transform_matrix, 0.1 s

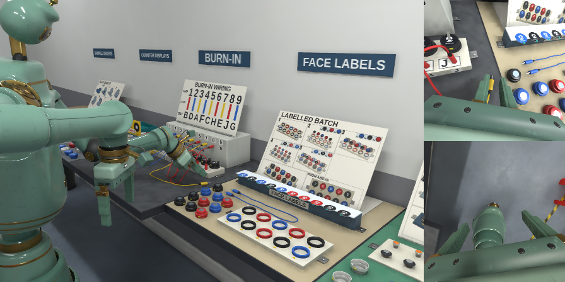R 284 -369 157, -1 0 -100, -54 -84 0, 110. L 630 24 54, 71 -7 -70, -10 -100 0, 21. Base. Camera 227 -1131 528, 34 90 -28, 93 -36 -1
right matrix: 0.844 -0.537 -0.009 0.284 -0.537 -0.844 0.004 -0.369 -0.009 0.001 -1.000 0.157; gripper: 0.110
left matrix: 0.700 -0.099 0.707 0.630 -0.072 -0.995 -0.068 0.024 0.710 -0.003 -0.704 0.054; gripper: 0.021
base: 0.000 0.000 0.000

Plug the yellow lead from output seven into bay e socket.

right matrix: 0.844 -0.537 -0.009 0.284 -0.537 -0.844 0.004 -0.369 -0.010 0.001 -1.000 0.157
left matrix: 0.700 -0.101 0.707 0.630 -0.072 -0.995 -0.071 0.025 0.711 -0.001 -0.703 0.046
